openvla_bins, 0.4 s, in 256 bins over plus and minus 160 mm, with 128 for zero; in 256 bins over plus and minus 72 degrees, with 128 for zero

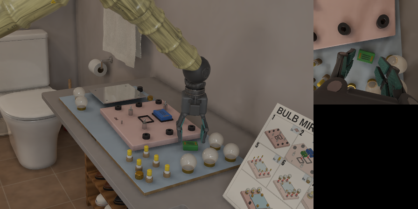R 116 103 1315, -3 92 38, 100 4 0, 64. Camera 652, 4 -92 -38

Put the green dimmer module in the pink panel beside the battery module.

127 138 132 128 127 128 145
